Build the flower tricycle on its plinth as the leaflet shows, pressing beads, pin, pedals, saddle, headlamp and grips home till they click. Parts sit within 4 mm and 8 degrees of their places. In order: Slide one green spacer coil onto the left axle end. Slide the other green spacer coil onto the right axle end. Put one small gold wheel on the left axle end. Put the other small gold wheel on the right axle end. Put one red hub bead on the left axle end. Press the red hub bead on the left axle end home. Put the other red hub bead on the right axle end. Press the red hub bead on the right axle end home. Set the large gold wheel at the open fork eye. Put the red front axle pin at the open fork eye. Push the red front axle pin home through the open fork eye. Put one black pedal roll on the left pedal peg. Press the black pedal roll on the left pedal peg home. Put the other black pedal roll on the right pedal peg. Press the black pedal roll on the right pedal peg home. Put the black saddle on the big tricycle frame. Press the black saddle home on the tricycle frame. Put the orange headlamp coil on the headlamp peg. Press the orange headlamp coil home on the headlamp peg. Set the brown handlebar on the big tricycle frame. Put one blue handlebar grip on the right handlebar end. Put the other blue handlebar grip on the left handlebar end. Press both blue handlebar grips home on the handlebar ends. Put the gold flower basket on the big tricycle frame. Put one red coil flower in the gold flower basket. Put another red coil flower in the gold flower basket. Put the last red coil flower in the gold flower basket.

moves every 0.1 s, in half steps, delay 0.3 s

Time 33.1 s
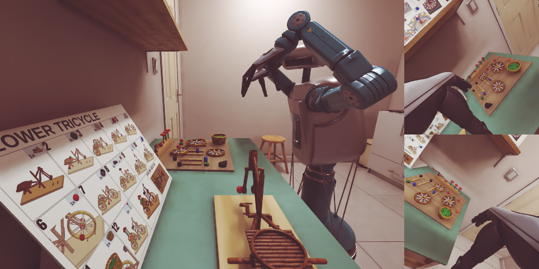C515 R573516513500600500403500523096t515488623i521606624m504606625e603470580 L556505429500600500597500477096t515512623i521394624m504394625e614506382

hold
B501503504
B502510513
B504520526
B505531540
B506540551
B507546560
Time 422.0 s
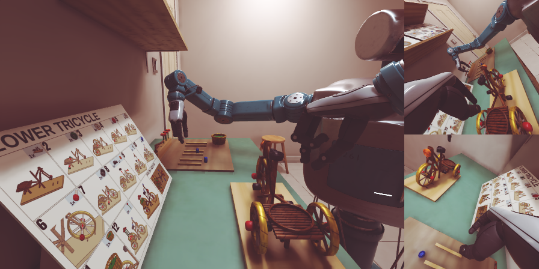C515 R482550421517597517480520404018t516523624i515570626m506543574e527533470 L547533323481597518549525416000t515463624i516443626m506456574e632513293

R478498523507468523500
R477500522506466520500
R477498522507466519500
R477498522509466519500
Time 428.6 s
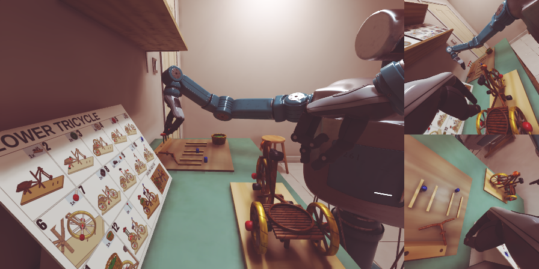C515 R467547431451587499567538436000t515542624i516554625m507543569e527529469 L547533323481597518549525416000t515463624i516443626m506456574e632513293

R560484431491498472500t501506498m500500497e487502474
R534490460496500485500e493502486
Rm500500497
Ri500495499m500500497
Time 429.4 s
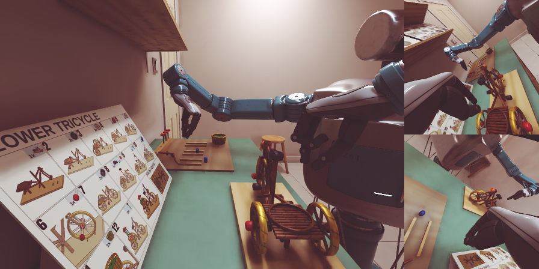C515 R486544412474596488577513437000t515543625i516554626m506544570e525529466 L547533323481597518549525416000t515463624i516443626m506456574e632514293

hold
Ri501496499
R500502500500502500500t500502499i500498499
R501502503503506499500t500494500i499504500m500500502
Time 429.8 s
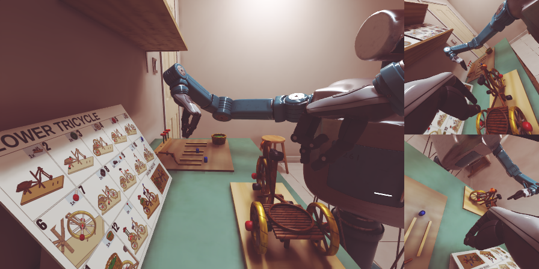C515 R486544412474596488577513437000t515543624i517554625m506544569e525529466 L547533323481597518549525416000t515463624i516443626m506456574e632514293

R500506504505512498500t501486500i499511500m500500505
R502510505507520499500t501485500i499513500m500500502
R501514507510528498500t500489500m500500502
R502514510511534496500m500500502
R502516510511538496500
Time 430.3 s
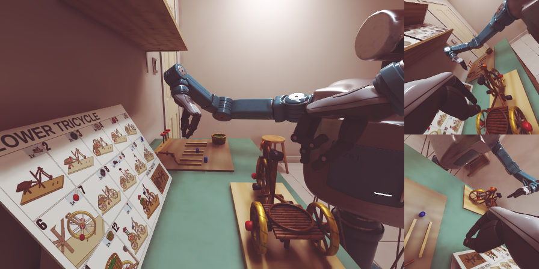C515 R486545413474596492573514433002t515535624i516560625m507544572e526529468 L547533323481597518549525416000t515463624i516443626m506456574e632514293

R501516512512538497500
R501516512512538497500
R501516512511538496500
R501516512511538496500
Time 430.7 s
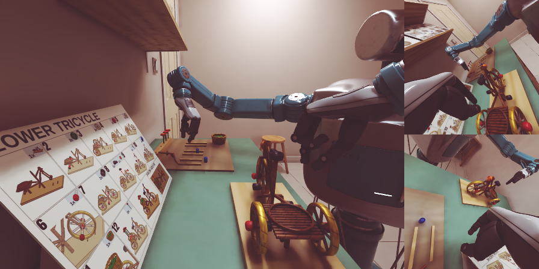C515 R486548415476597504557518420013t515527624i515567625m507544574e528529471 L547533323481597518549525416000t515463624i516443626m506456574e632514293

R502514510510538498500
R503512508508538497500
R502510510508538497500
R499510511505538498500
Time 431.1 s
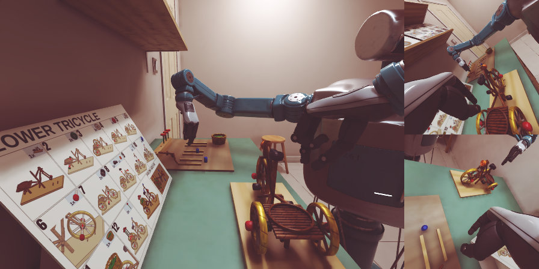C515 R487552418482596519533524409014t515527624i515567625m507544574e530527475 L547533323481597518549525416000t515463624i516443626m506456574e632514293

R499510511507538499500
R502508510507538499500t500501500
R500508509506538501500
R500508509504540500500
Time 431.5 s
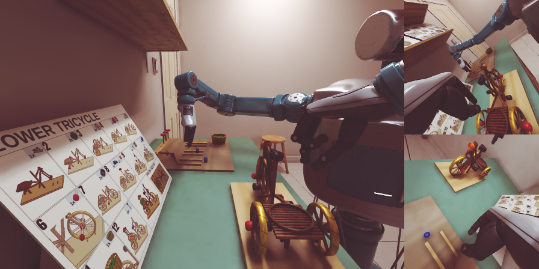C515 R487554421491595529504530405014t515527624i515567625m507544574e532526478 L547533323481597518549525416000t515463624i516443626m506456574e632514293

R500508509504540500500
R500506509504540502500
R501504507501538503500
R500504509501538503500
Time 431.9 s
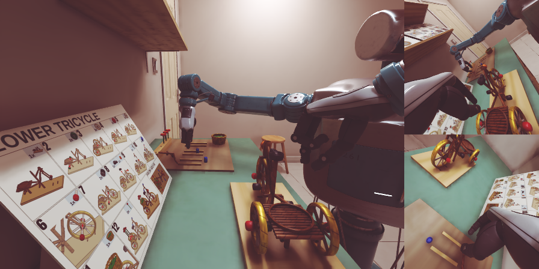C515 R488556423500594534480533408013t515527624i515567625m507544574e533524480 L547533323481597518549525416000t515463624i516443626m506456574e632514293

R499504506501538503500
R499504506503540503500
R500504509503540503500
R499504511502538505500
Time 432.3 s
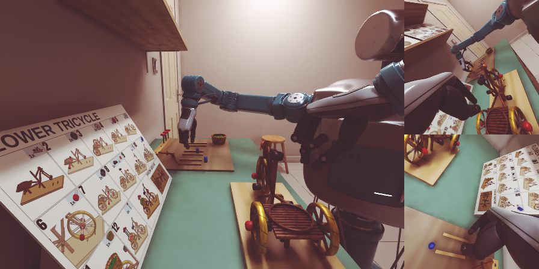C515 R489557425508593535455534418013t515528624i515567625m507544574e535522483 L547533323481597518549525416000t515463624i516443626m506456574e632514293

R497506512503538508500
R494506513505538509500
R492506512505538509500
R491504509503536508500
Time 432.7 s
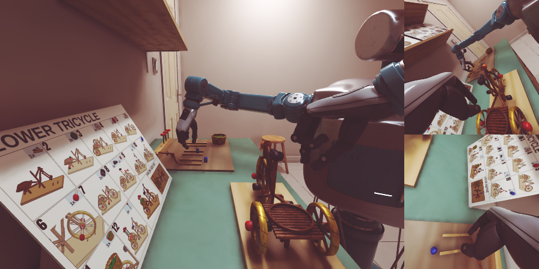C515 R489558426516593533432534435013t515528624i515567625m507544574e537521484 L547533323481597518549525416000t515463624i516443626m506456574e632514293

R491504509499538506500
R491504509497538507500
R491504509497538507500
R492504507495538506500
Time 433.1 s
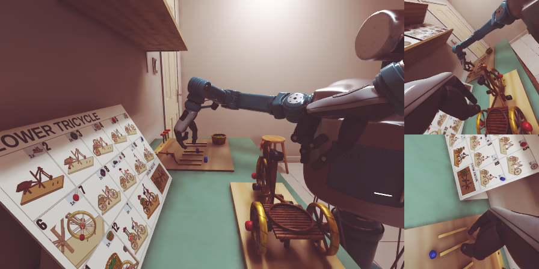C515 R487559429519593530415531457013t515528624i515567625m507544574e537520484 L547533323481597518549525416000t515463624i516443626m506456574e632514293

R490504507495538506500
R490504508497538507500
R489504510496538509500
R489504510493538510500
